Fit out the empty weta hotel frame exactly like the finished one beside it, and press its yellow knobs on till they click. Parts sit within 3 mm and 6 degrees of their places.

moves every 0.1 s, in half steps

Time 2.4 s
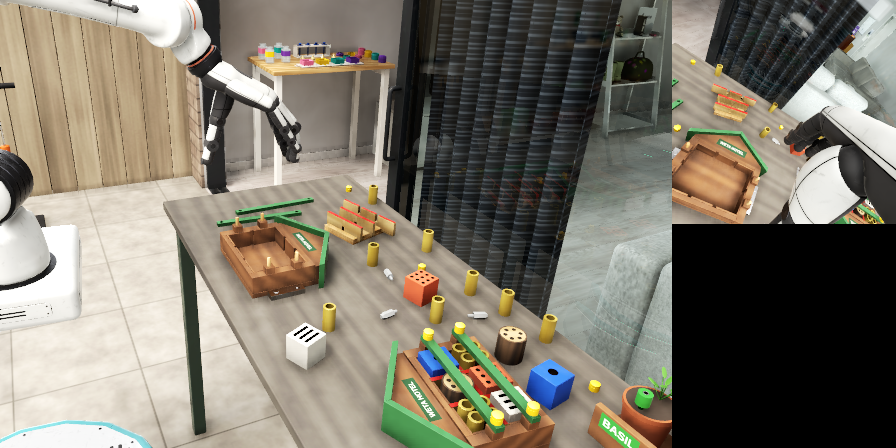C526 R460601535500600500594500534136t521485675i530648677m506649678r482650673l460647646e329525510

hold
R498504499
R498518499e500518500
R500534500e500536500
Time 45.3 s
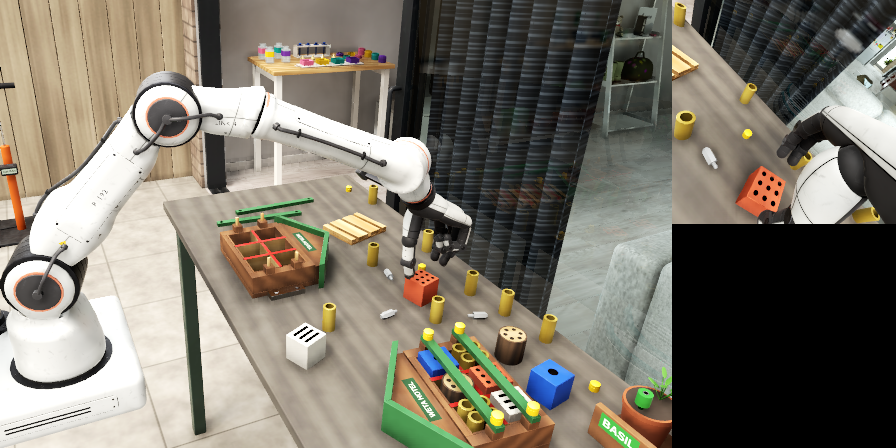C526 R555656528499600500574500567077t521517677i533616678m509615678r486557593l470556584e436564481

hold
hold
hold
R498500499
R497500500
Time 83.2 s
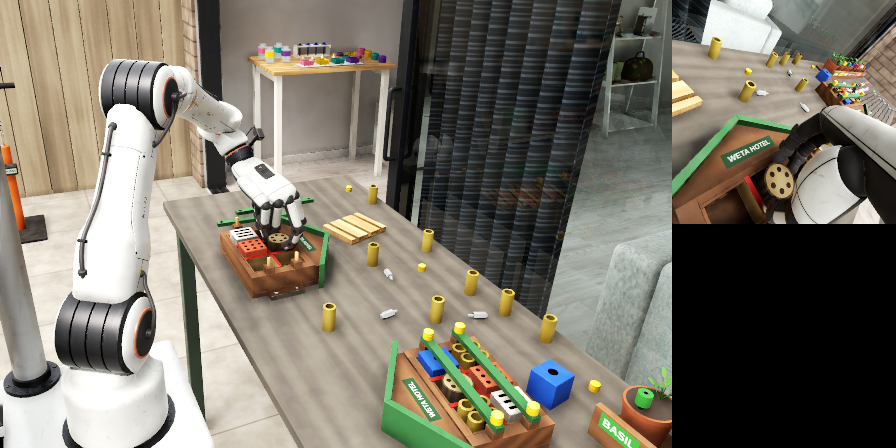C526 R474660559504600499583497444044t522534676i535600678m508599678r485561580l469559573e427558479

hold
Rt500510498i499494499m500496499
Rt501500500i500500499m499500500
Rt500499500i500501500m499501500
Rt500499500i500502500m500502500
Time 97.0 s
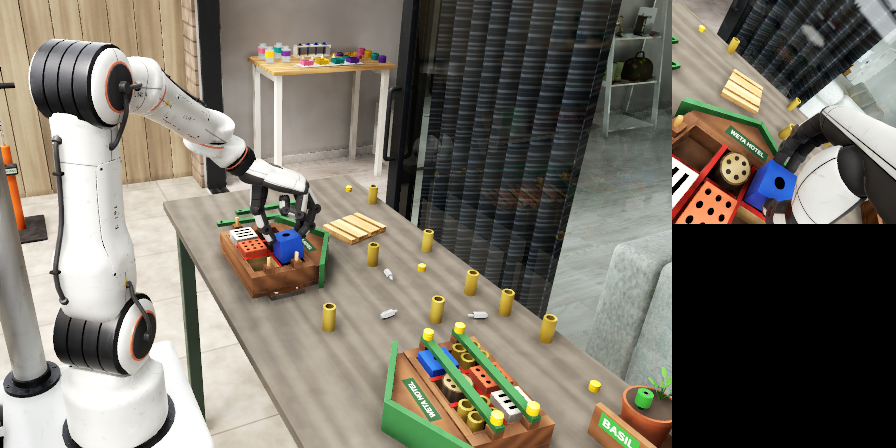C526 R479650546514599495589490544048t521531677i534600678m509600678r486561579l469559572e422545439

R493504500
R498506499499498502500
R506510495502498507500
R513514492505500514500
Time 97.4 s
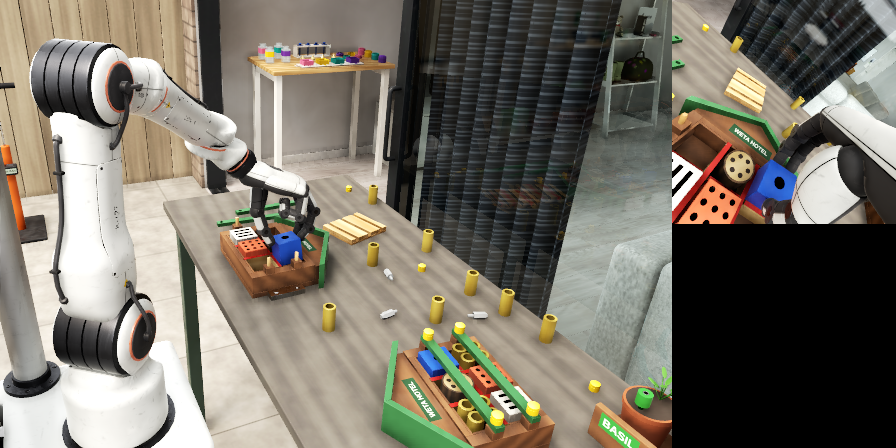C526 R479651546512599495589491545048t522531677i534600678m509600678r486561579l469559572e422545440

R517522490506502519500
R518528493506500519500
R512532494506500512500
R504528495
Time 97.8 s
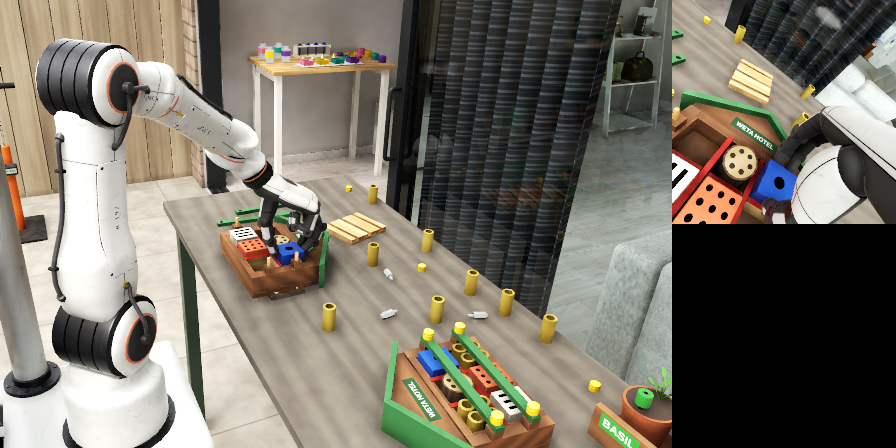C526 R481659545499600499590501544048t522531677i534600678m509600678r486561579l469559572e424545441

R500516497
Rt501520496
hold
R500498497
Rt500515497i499492498m500493498
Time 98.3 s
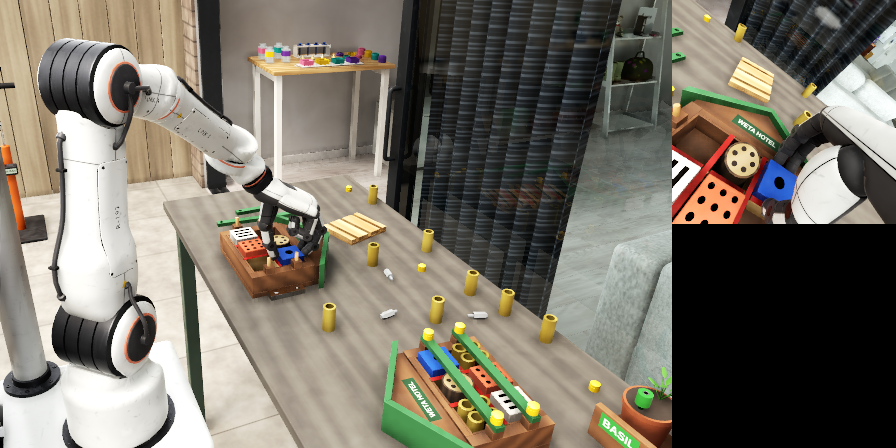C526 R481660545500600499590501544048t522531677i534600678m509600678r486561579l469559572e424545442

Rt500505499i500497499m500498499
Rt500499500i500501500m500501500
Rt500499500m500501500
Rt500499500i500502500m500502500
Rt500498500i500503500m500502500
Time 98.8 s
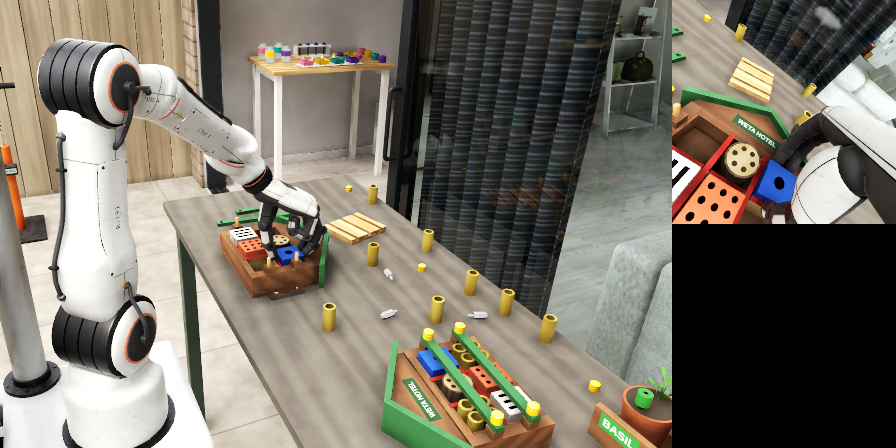C526 R481660545500600499590500544052t522529677i534602678m509603678r486561579l469559572e424545442

Rt500495500i500506500m500505500r500499502l500499502
Rt500496500i500504500
Rt500498500r500497508l501497507
Rr500498505l501498505
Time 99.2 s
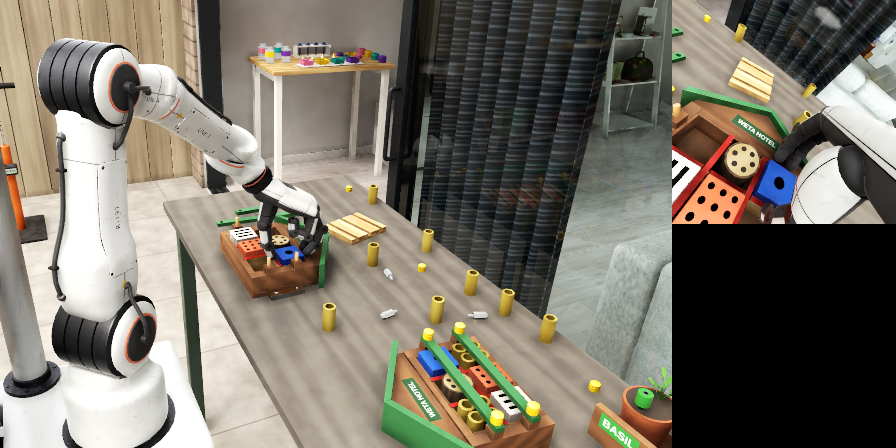C526 R481660545500600499590500544061t522525677i534607678m509607678r486559583l469557575e424545442

Rt500501500r500496506l502497505
Rr500497505l501498504
hold
Rr500500503l501500502
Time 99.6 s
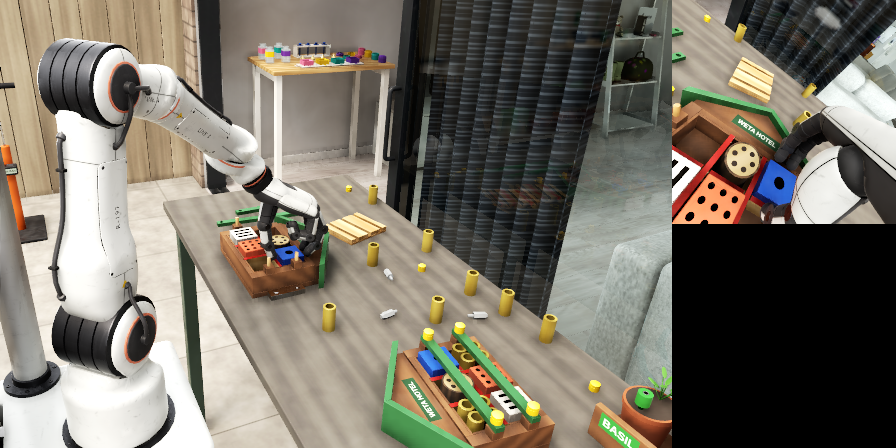C526 R481660545500600499590500544060t522526677i534607678m509607678r486555590l470554582e424545442

Rr500501502l501501502
R501496498r500501502
R501486498r500501502l500501502
R500474497
R500470497
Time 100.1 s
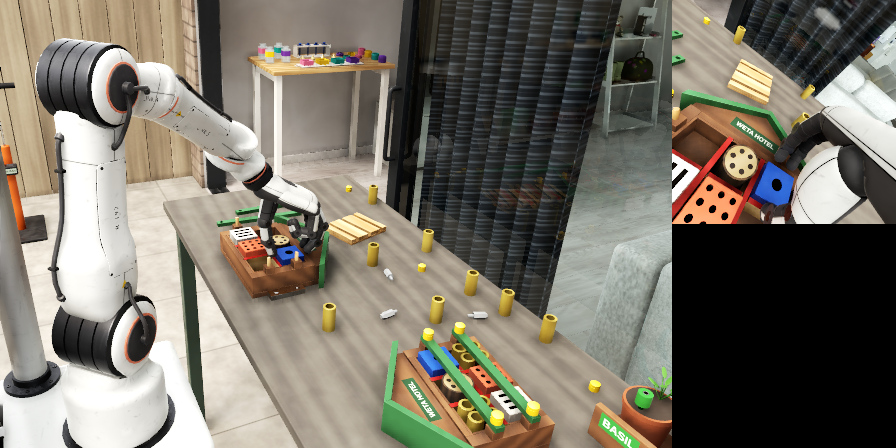C526 R481657545500600500590500544060t522526677i534607678m509607678r486557593l470555584e423545440

R500476497
R501486498
hold
hold
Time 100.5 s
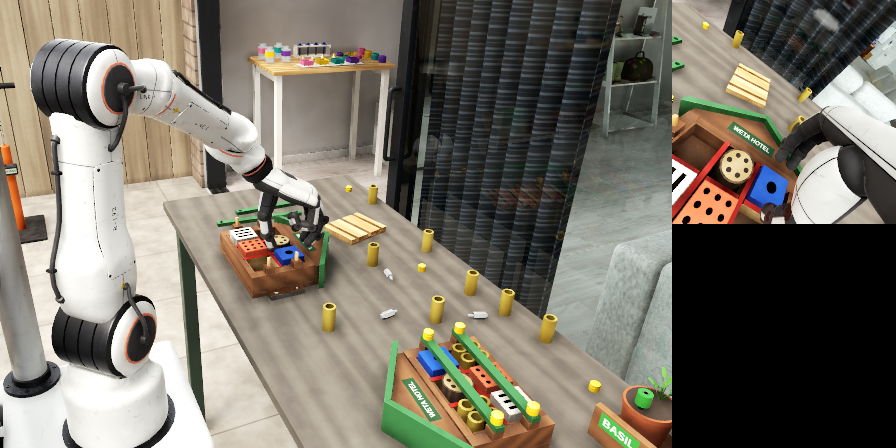C526 R481654545500600499590500544060t522526677i534607678m509607678r486557594l470555584e423545439

hold
Rt499499500i499502500m500499500
Rt499490501i497513502m499488495
Rt500476502i494526502m498468472
Rt500465500i491534499m499459445
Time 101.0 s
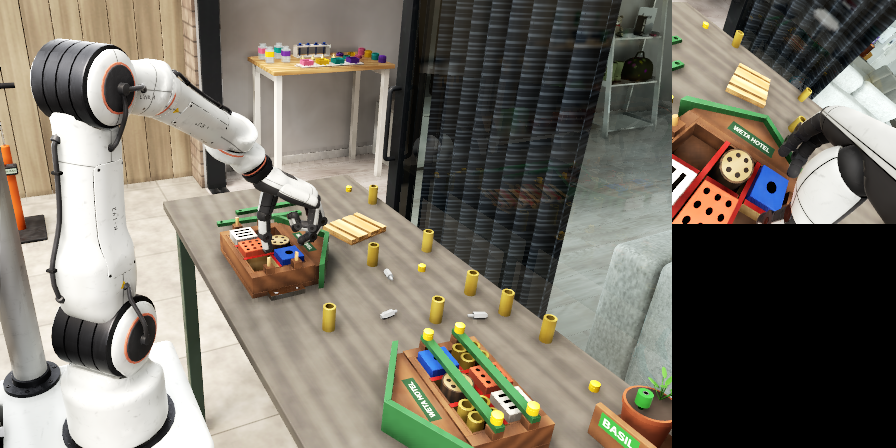C526 R481654545500600499590500544075t521508679i529628681m507581658r486557594l470555584e423545439

Rt501472498i492522497m501471438
Rt500483497i494514496m502488465
Rt500493498i497506498m501497488
Rm500500495
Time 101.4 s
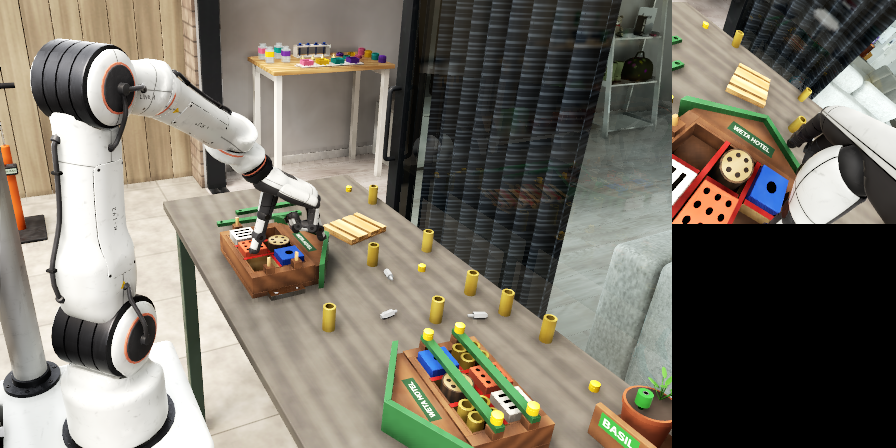C526 R481654545500600499590500544098t521485675i522647677m509561610r486557594l470555584e423545439

hold
R512496494t500507502i500494502
R533490485t500513502i500489502
R560488472t500515501
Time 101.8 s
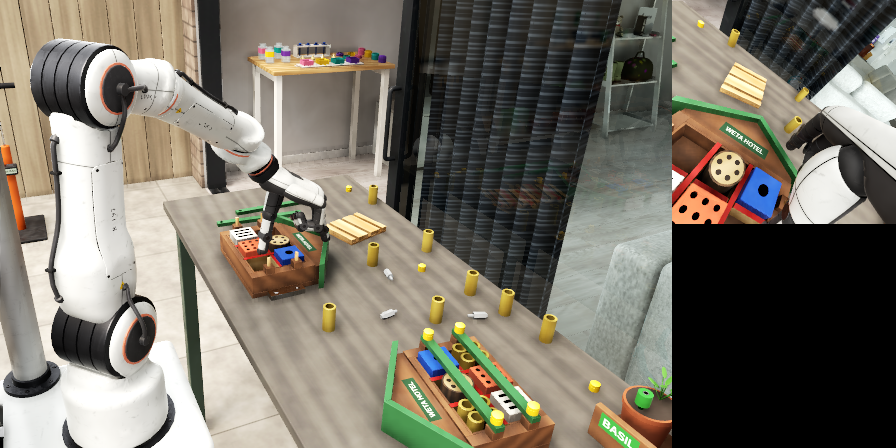C526 R486653544500600499590501544084t521495677i522639679m509562606r486557594l470555584e423545439

R584492463500502500500t500510500i500490500
R599498456t500508499i500490499
R605502455501502498500t500510500i500490500
R605502455501504498500t500511500i500489500
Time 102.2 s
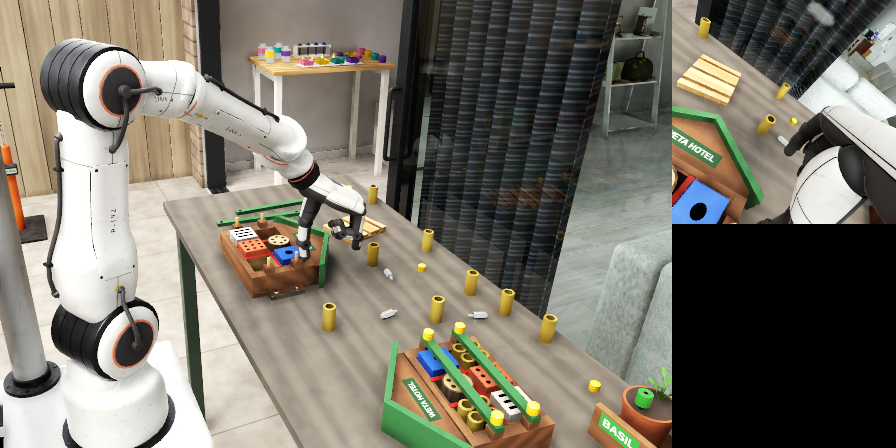C526 R507653535499600500590501543066t522507677i522627678m509562606r486557594l470555584e426545440

R605504455t500511500i500487500
R606502454500504497500t500510500i500489500
R606504454t500508498i500489491
R605502455t500508493i500488483
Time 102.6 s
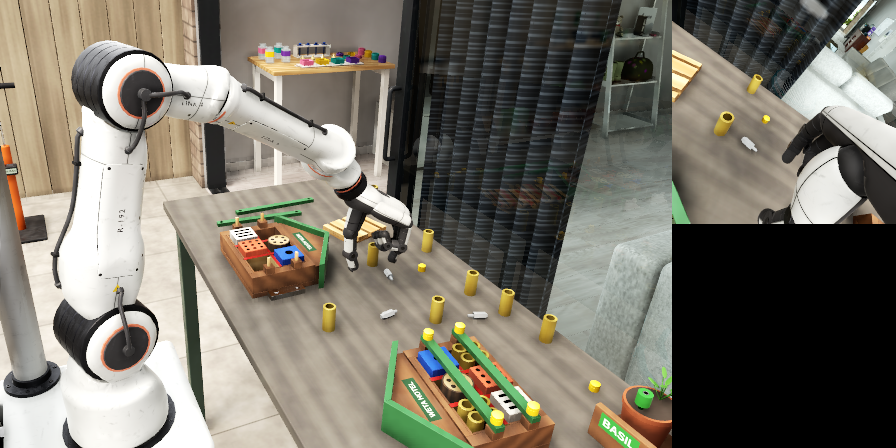C526 R527654527498600500591502541047t522519677i522612676m509562606r486557594l470555584e433546444

R605502455500504497500t500509485i501488480
R605502455t501508486i501497491
R605504455501504496500t500503492i501498495
R603504454t501505491
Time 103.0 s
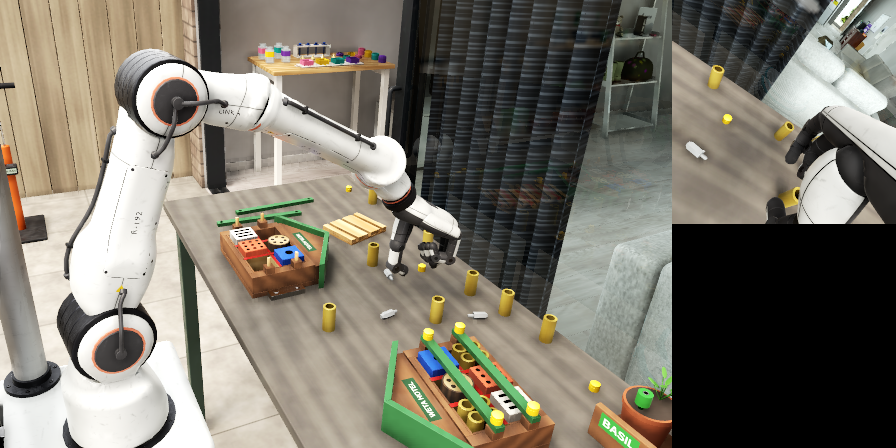C526 R553655517499600500592501539031t522529661i523601657m509562606r486557594l470555584e444549448

R603504454500504497500t501504495
R603502454t502502497
R602502456t501501499
R605502455501504496500t500501498
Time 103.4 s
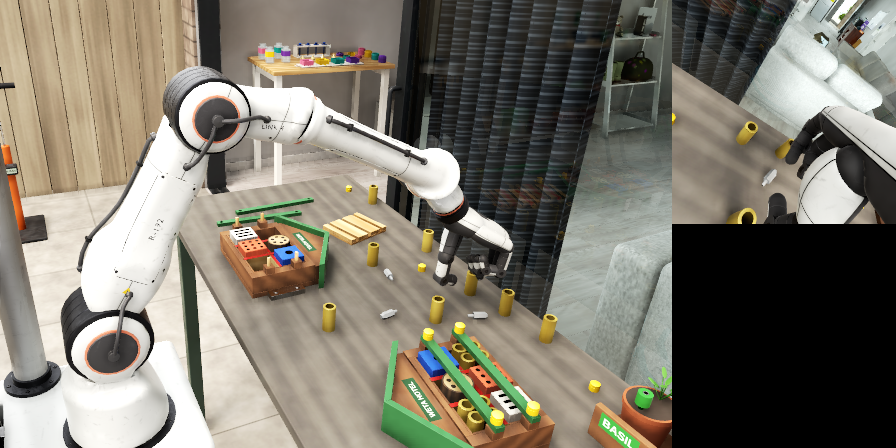C526 R575656508499600500593502538027t524532656i523600656m509562606r486557594l470555584e458555450

R604504457
R604504457
R604504457501504498500
R601506457
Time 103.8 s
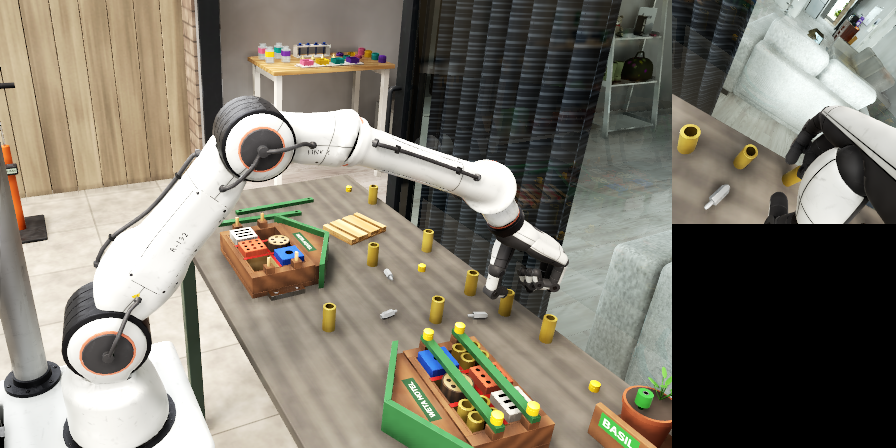C526 R598657499498600500593502536026t523533654i523600656m509562606r486557594l470555584e473564451

R594510460
R576516467500502497500
R550524479
R523522492
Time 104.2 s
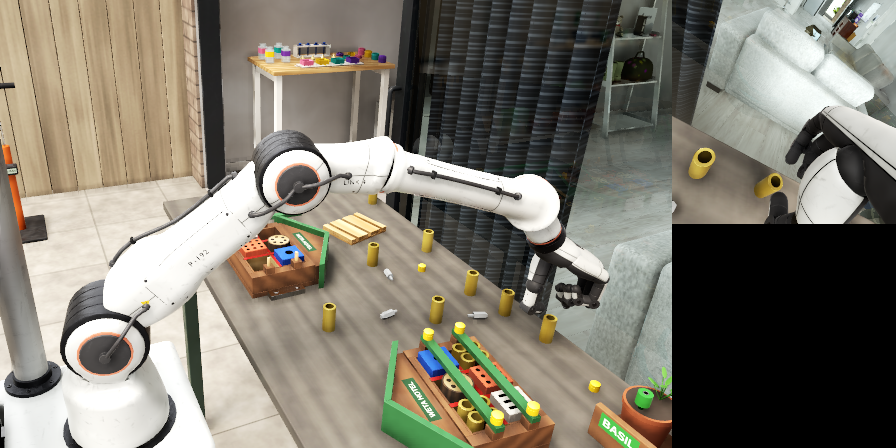C526 R613662493498600500594502535026t523533654i523600656m509562606r486557594l470555584e486576450

hold
hold
hold
hold
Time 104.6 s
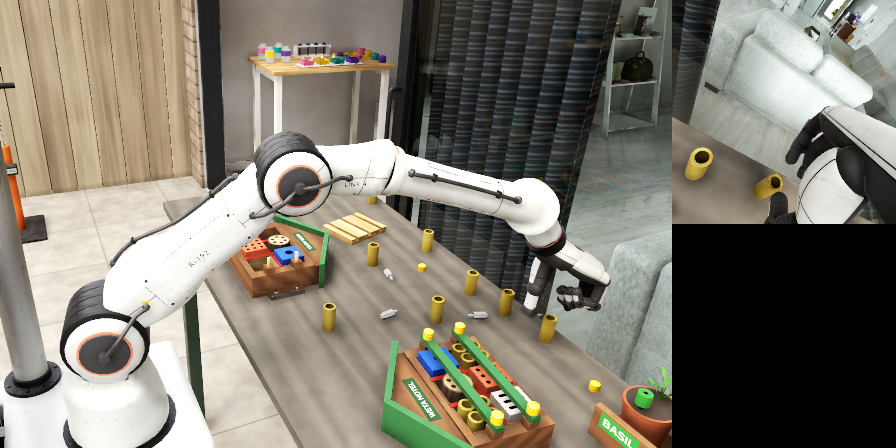C526 R613662493499600500594501535026t523533654i523600656m509562606r486557594l470555584e487577450

hold
R498500503
hold
hold
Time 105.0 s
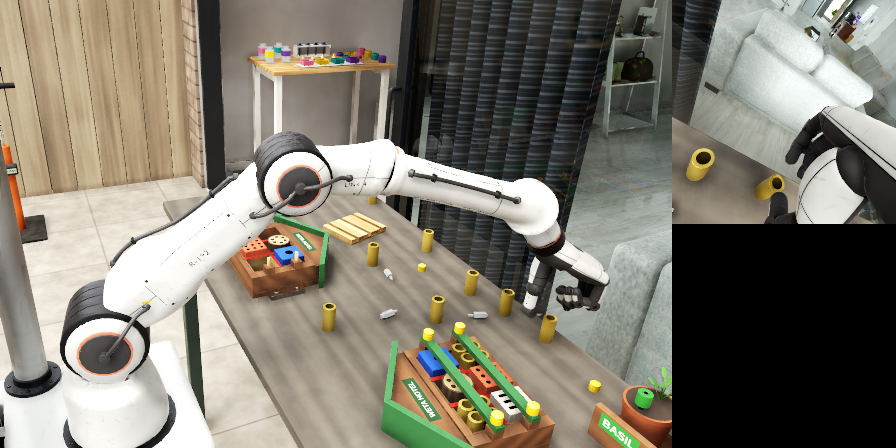C526 R613662493499600500594501535026t523533654i523600656m509562606r486557594l470555584e487577450

hold
R497510498501500498500t500504500i500497500
R497522498t501506500i501495500
R498526499
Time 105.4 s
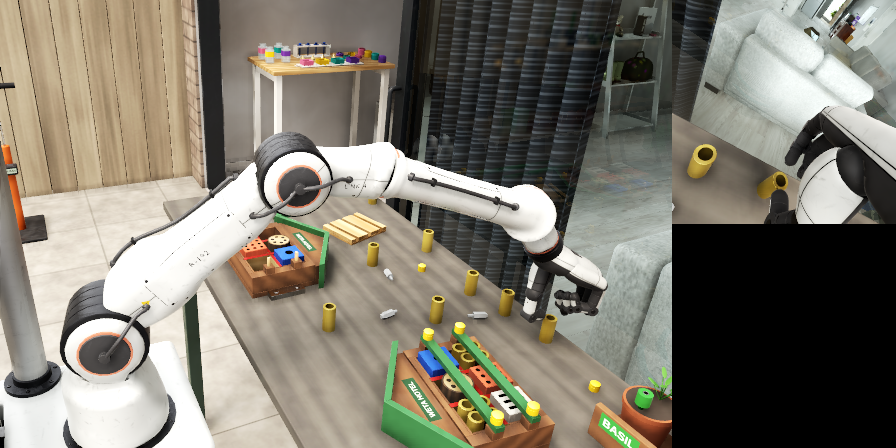C526 R613666493500600500594500535020t524538654i524597656m509561606r486557594l470555584e487577450

R500520497i501495500
R498512499t500502500i500495500
R498502499i500495500
Rt500502500i500495500
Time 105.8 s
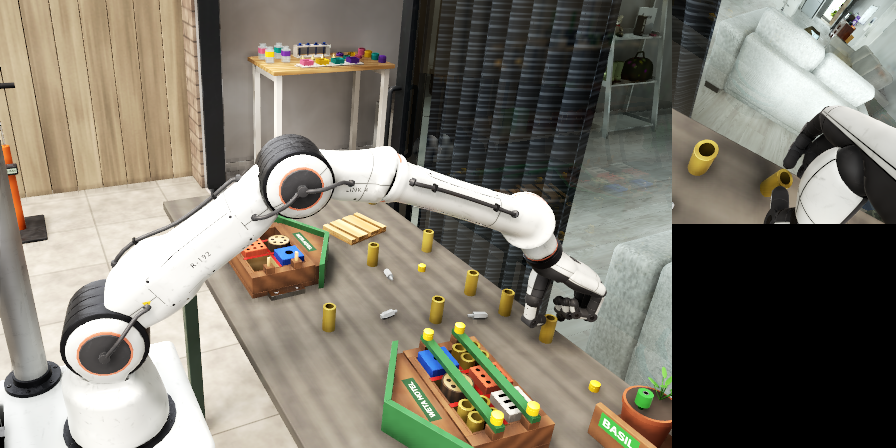C526 R613668493500600500594500535015t524540654i524592657m509561606r486557594l470555584e487578451

Rt500502500i501495500
Rt500503500i501495500
Rt500503500i501495500
R498496499t500504500i500495500
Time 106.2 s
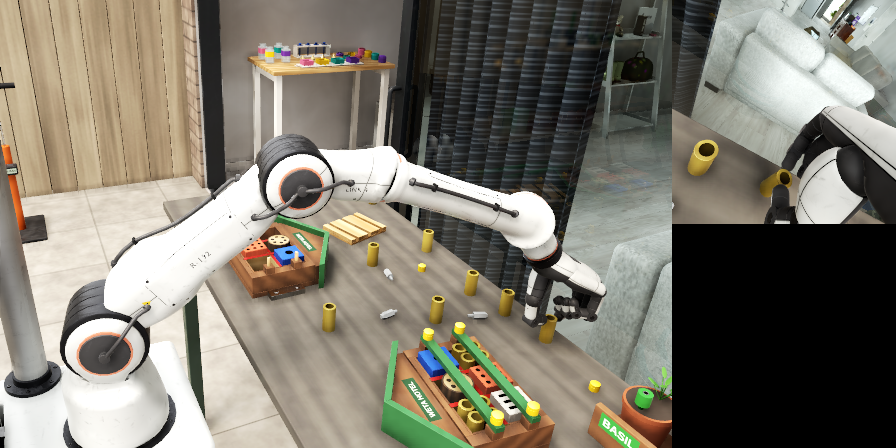C526 R613668493500600500594500535010t524543655i525586657m509561606r486557594l470555584e487577450

Rt500500499i500498499m500501499
Rt501504498i501496497m500500496r500501497l500501497
Rt501507497i501493496m500499495r500500496l501500496
Rt501508497m500500495r500500496l501501496
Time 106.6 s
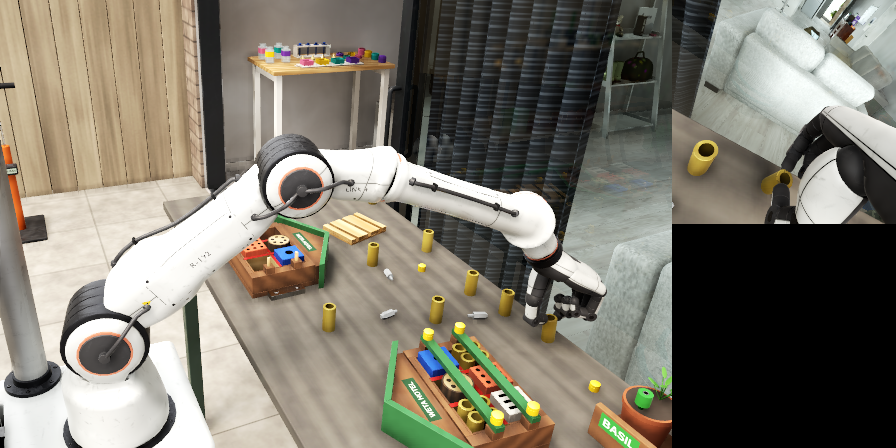C526 R613668493500600500594500535007t524544654i526584656m509561601r486557590l470556581e487577450

Rt501509497i501492497m500500495r500500496l501501496
R496486499m500500496r500500496
R489466502m500500496r500501496l500501497
R471448506m500500496r500501496l500501497
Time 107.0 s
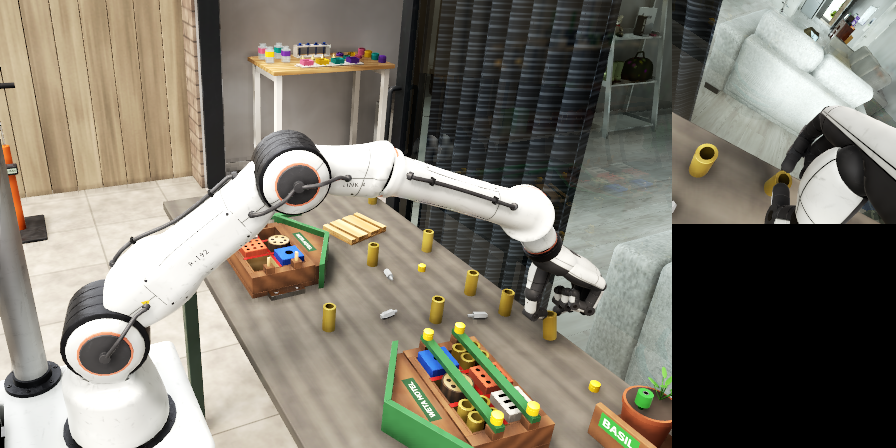C526 R612663493500600500594500535007t525545654i525584656m509561596r486557586l470557577e486576450

R448438514500498500500m500500496r500501496l500501497
R429446520497492500500m500500496r499501496l500501497
R413464523497480500500t501510497i502491497m500501497r499501497l500501497
R407482526498474503500
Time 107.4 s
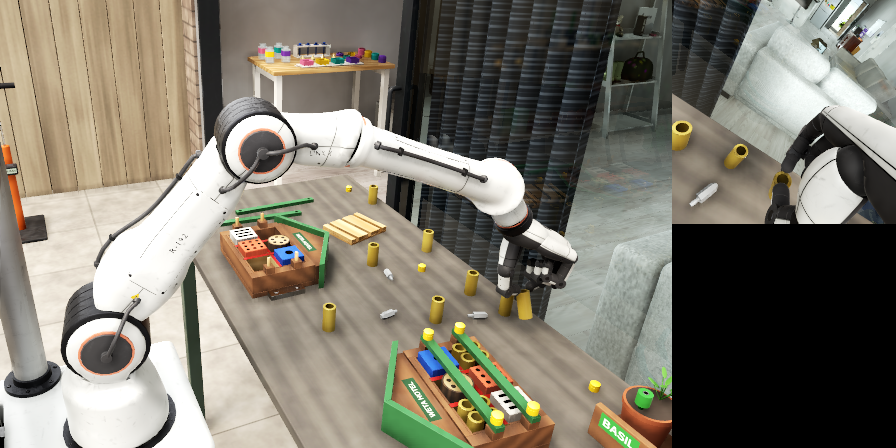C526 R596654498501600499590499544007t525545655i526584657m509562591r486558581l469559573e474564449

R401486527499474504500m500502498r500502498
R397486529499474504500
R394484529499474504500
R394484529499474504500
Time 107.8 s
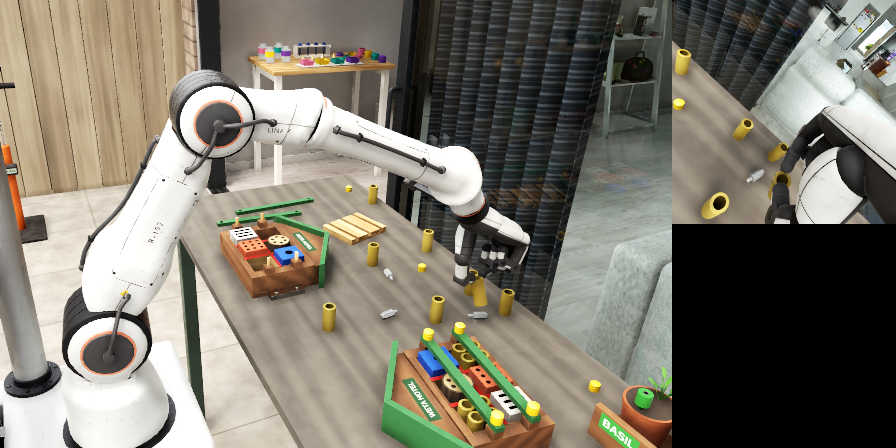C526 R574651504501600498580501560007t525545655i526584657m509564589r486560580l469559573e460555447

R395484528499474504500
R396486530498474506500
R396486530498476506500
R394486529499474504500
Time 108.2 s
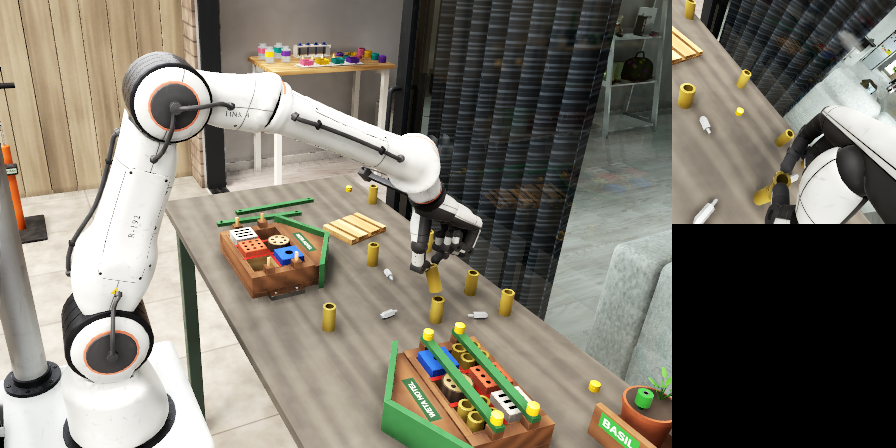C526 R551648510500600497568502573007t525545655i526584657m509564589r486560580l469559573e446549444

R395484528498474503500
R397484529499476504500
R394484529499476504500
R395484528499474504500
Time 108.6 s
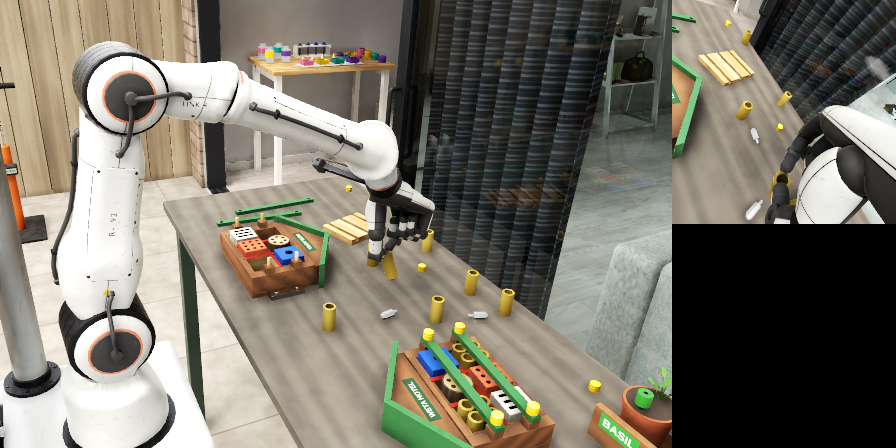C526 R529645516500600496553504584007t525545655i526584657m509564589r486560580l469559573e433546439

R394484529498474506500
R397486529498474506500
R397486529499474504500
R394484529499474504500
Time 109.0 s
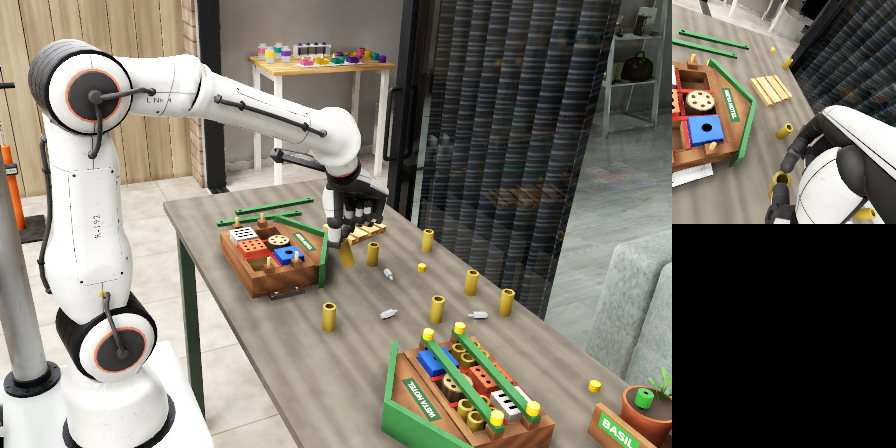C526 R507642522500600494536506593007t525545655i526584657m509564589r486560580l469559573e423545434

R394484529499474504500
R397484529499476504500
R396484530499476504500
R400486528499474504500
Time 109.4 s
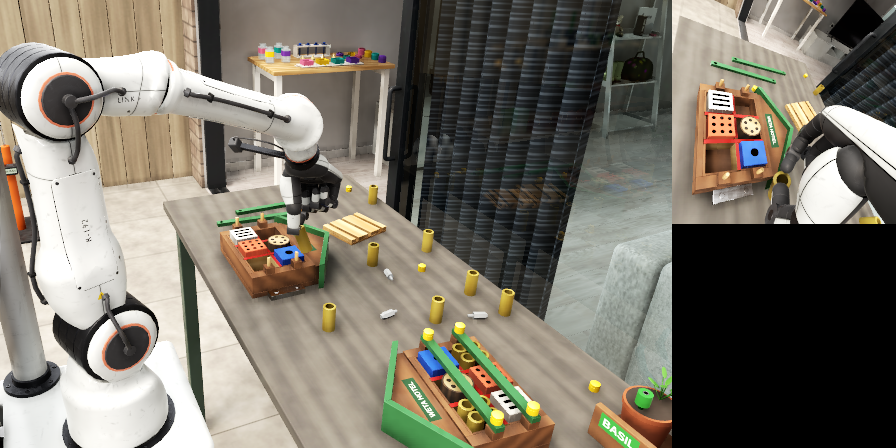C526 R484639529500600493519507598007t525545655i526584657m509564589r486560580l469559573e416545428

R404490526499474504500
R413506523499480504500
R425534522499488504500
R448550514
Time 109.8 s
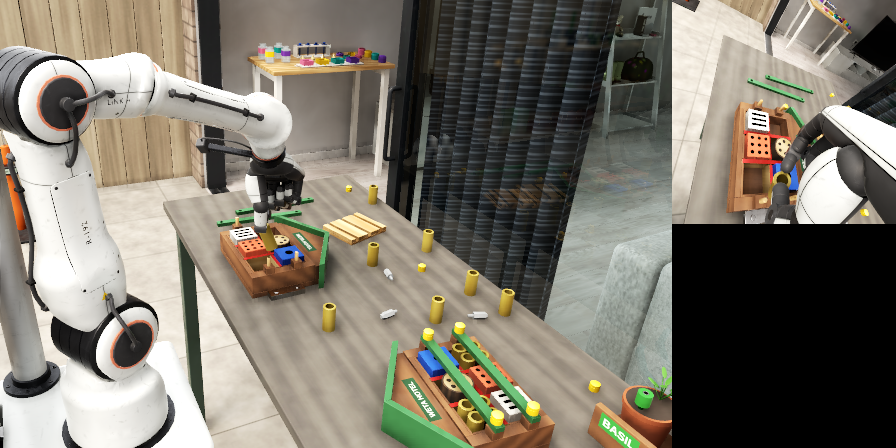C526 R467643533500600491506509599007t525545655i526584657m509564589r486560580l469559573e415545424

R475550507
R494534501
R500516497
hold
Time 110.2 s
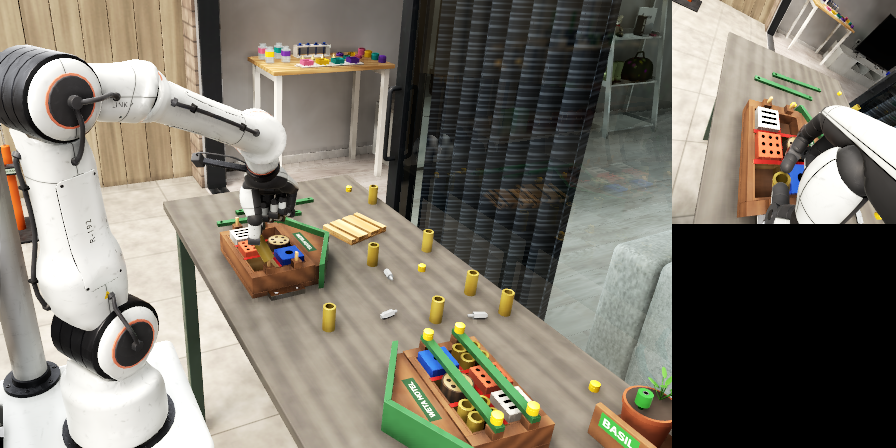C526 R465649534499600491506509599008t525545655i526584658m509564589r486560580l469559573e416545425

hold
hold
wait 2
R503500500
hold
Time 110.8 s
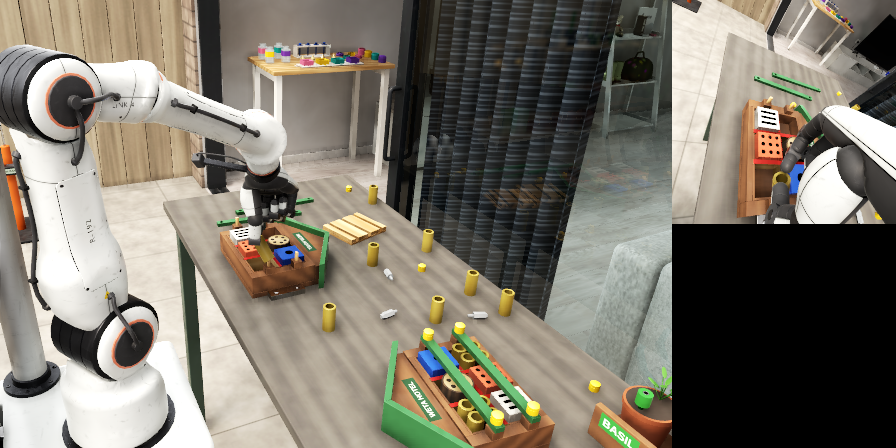C526 R465649534499600492506508599008t525545655i526584658m509564589r486560580l469559573e416545425

hold
hold
R501500498506500512500
R504500498511500525500
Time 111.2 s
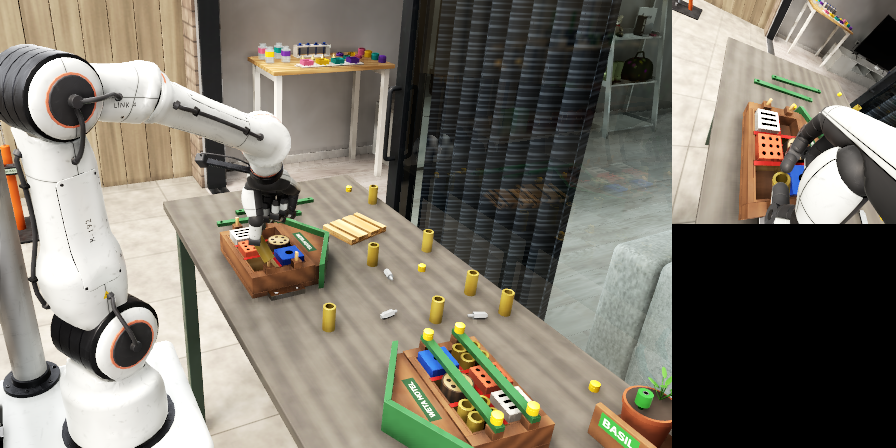C526 R465649534493600494506506600008t525545655i526584658m509564589r486560580l469559573e417545426

R507500498513498529500
R507500498513498529500
R506500499513498529500
R507502500514498532500
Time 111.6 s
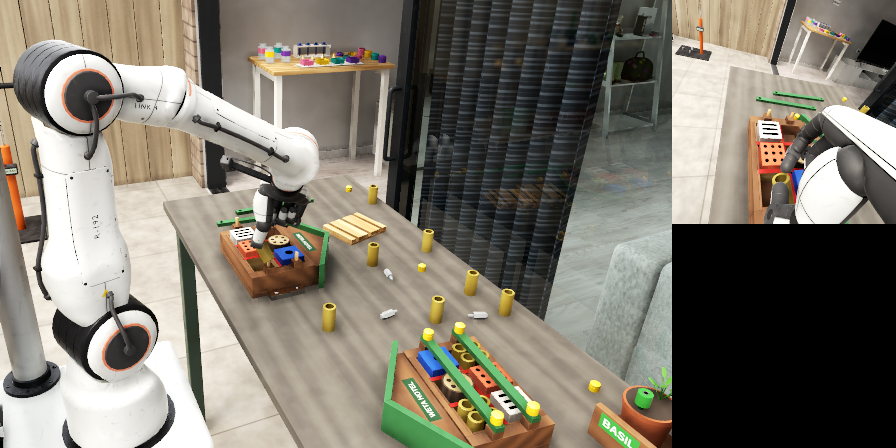C526 R465649534471596503504498600008t526545655i526585658m509564589r486560580l469559573e421545432

R506502499514498532500
R506502499513498529500
R504502501513498529500i501490494r499501499
R503502500513498527500
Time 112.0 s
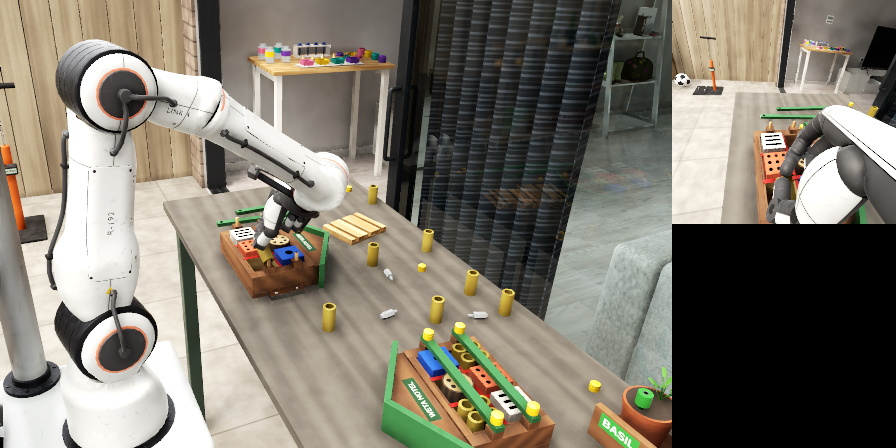C526 R465649535451587511504489599000t526553652i527576653m509564589r486560580l469559572e429545439

R502500497507500518500t499505498i500495498
Rt500503499
R498498499t499498503i499501504m500498516r500497514l501496512
R498500499t499500503i499500504
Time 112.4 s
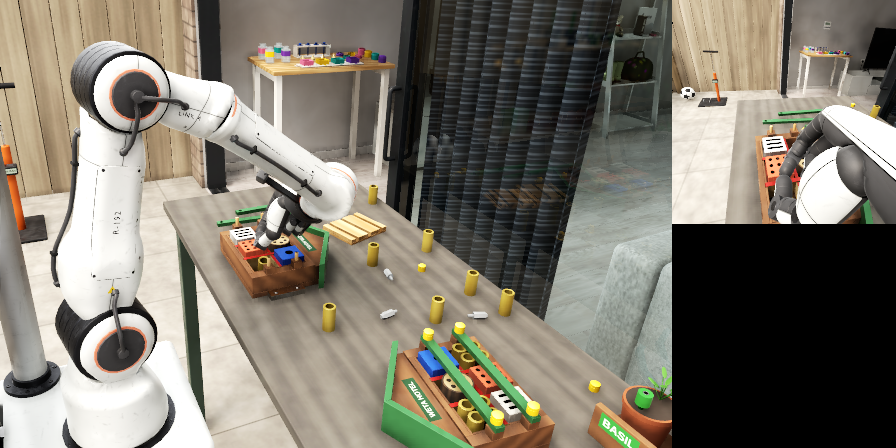C526 R465649535447584513505488599000t525554653i527575655m509561598r486558587l469556579e433546441

Rt499502503i500499503
Rt499504501
Rt500505500
Rt501503499i501496498
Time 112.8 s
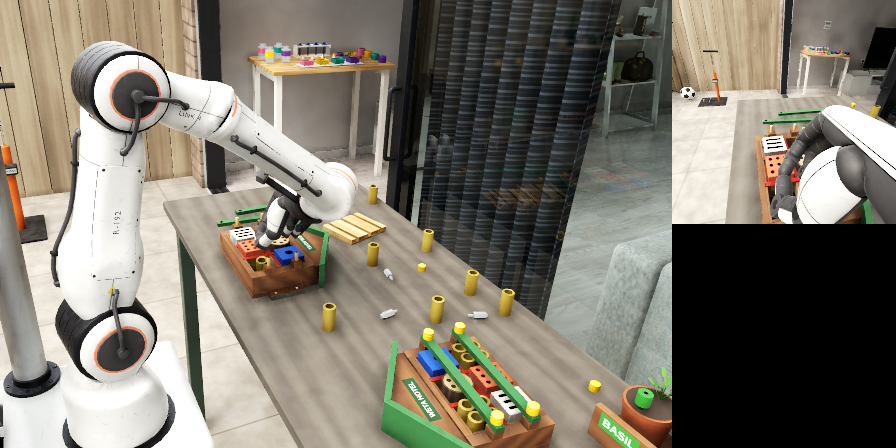C526 R465649535447584513505488599000t524557655i527575658m509561605r485558593l470555584e433546442

Ri500496498m500500496r500500497l501501497
Rt500501499r500500496l501501496
Rm500500495r500500496
Rm500500496r500501496l500501497
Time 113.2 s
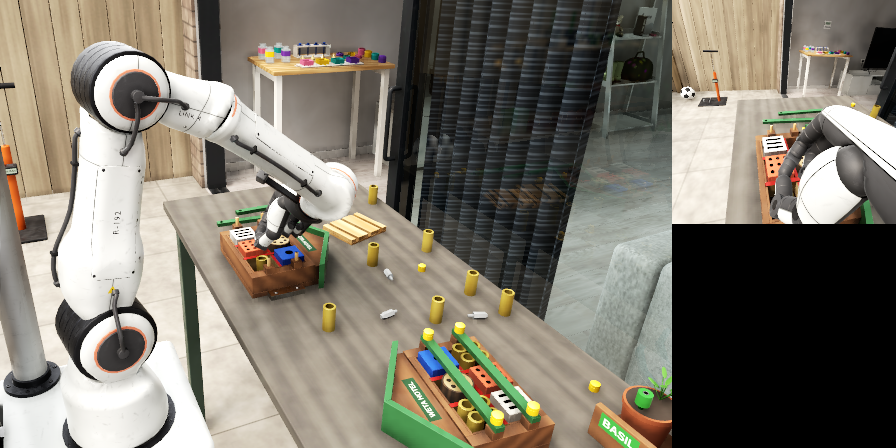C526 R465649535447584513505488599000t524556655i527574657m509562600r486558589l470556581e433546441

hold
Ri500498499m500500498l500501498
Rr500500499
hold
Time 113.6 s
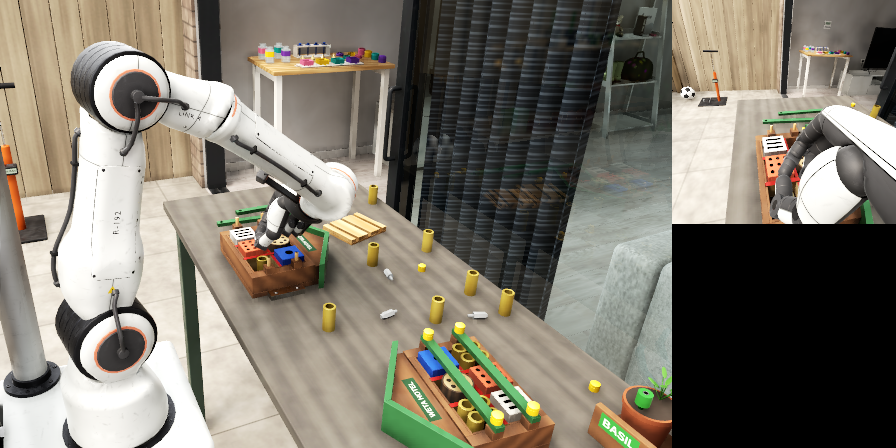C526 R465649535447584513505488599000t524556655i526574657m509562597r486558587l469557578e433546441

R500500500498502496500t500501499i500499499
R499506502493508485500t500496499i499505499m500500503r500500502l501499502
R498512503491512476500t500489500i499513500m500499505r500498504l500500502
R499514504490516470500t500487501i498516500m500498505r500498505l500500502
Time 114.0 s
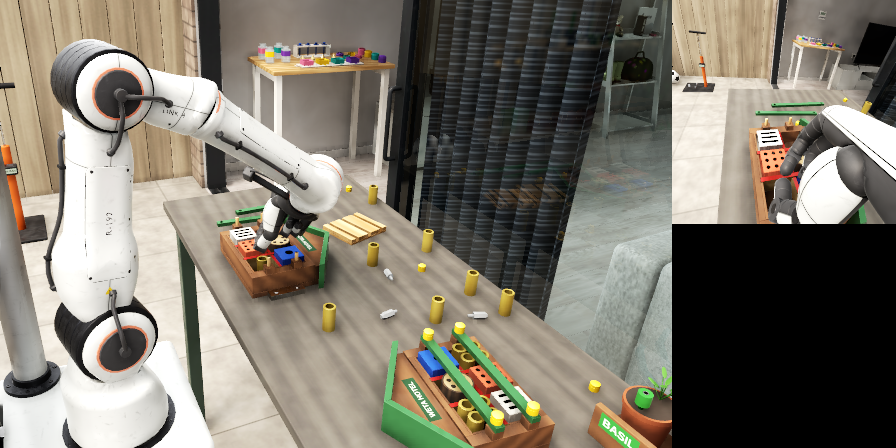C526 R466651536458590511510492599001t524549654i526583657m509561601r486557589l469557580e428545439

R501514506488518469500t500491500m499500503r500499504l500500502
R500514507488516469500t500496500m499501503r500500503l500500502
R500516507486516468500r500501502l500500502
R498516506488516466500m500501502l501500502
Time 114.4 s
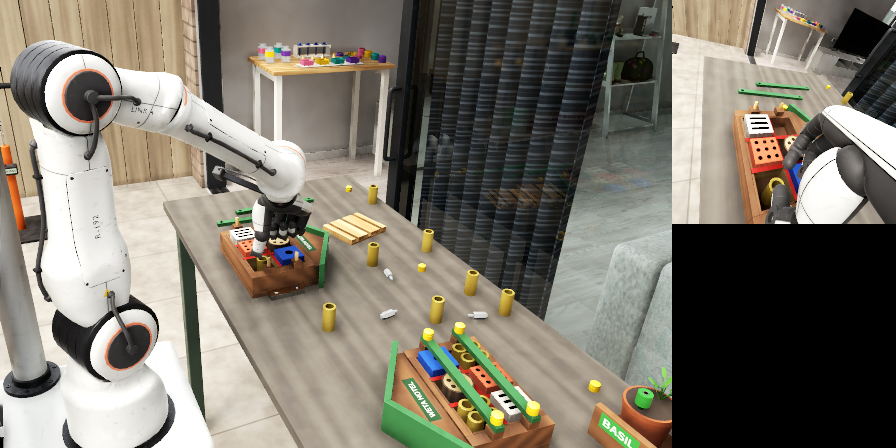C526 R467656537481598505521499598012t524543655i524591657m509561605r486557593l469557583e420545432

R498514506489516467500
R499512504491514471500l501499501
R500508507494512478500l500499501
R499504504
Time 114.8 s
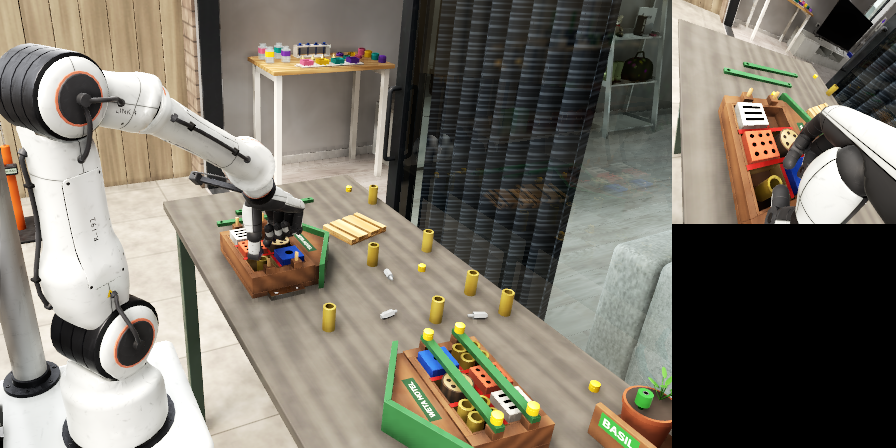C526 R468659538499600500531500595013t524543655i524592657m509562605r486557594l469556584e418545427

hold
hold
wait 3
R502498497
hold
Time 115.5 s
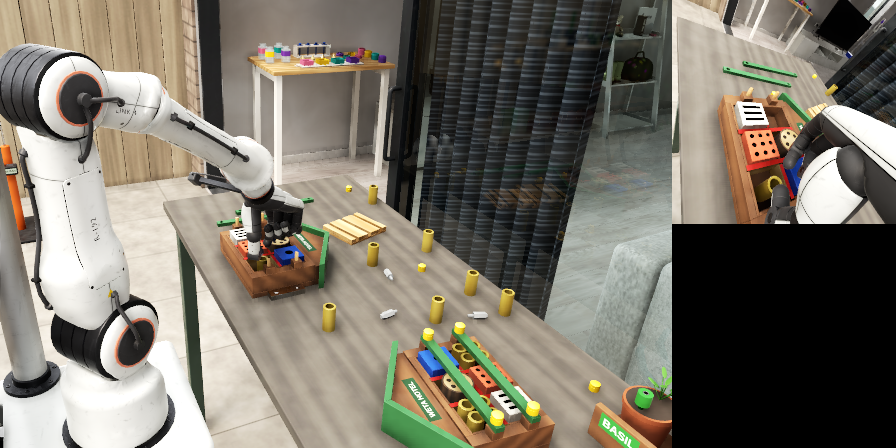C526 R468659538499600500531500595013t524543655i524592657m509562605r486557594l469556584e418545427

hold
Rt500501500
hold
R500504497
R500516497500500497500
R501524496
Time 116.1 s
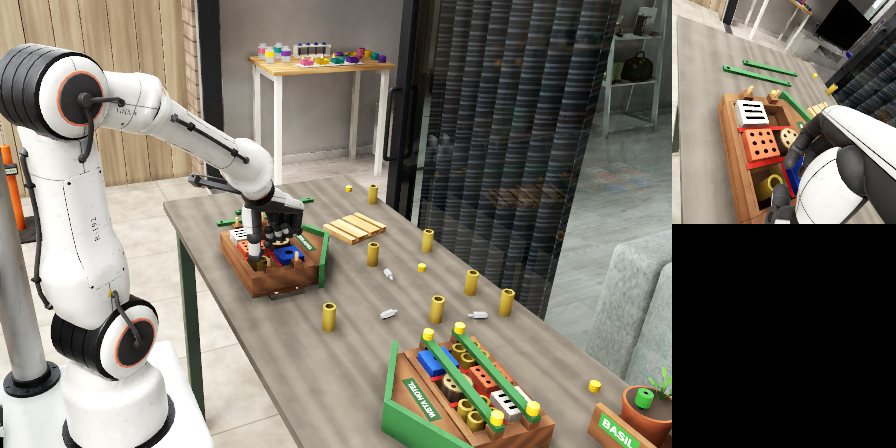C526 R468660538500600500531500595012t524544655i524592657m509562605r486557594l469556584e418545427

R500522497
R500514497
hold
hold
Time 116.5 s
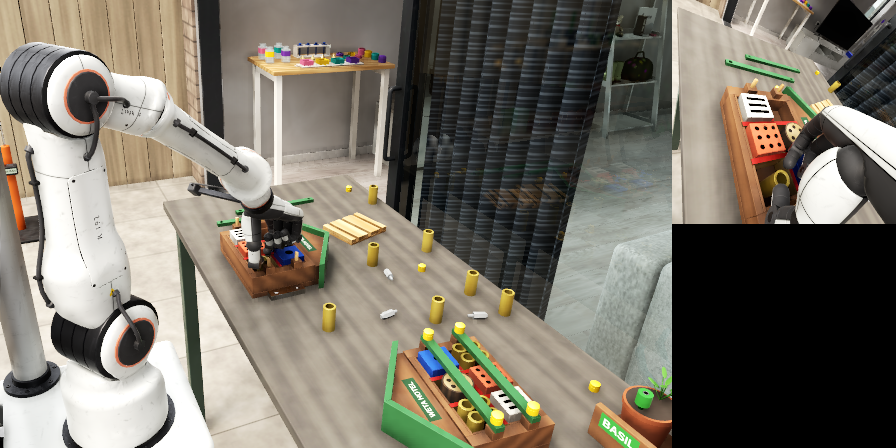C526 R468664538500600500531500595012t524544655i524592657m509562605r486557594l469556584e419545429

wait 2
Rt500503500i500496500
Rt500504500
Ri501495500
Rt500503500i501495500
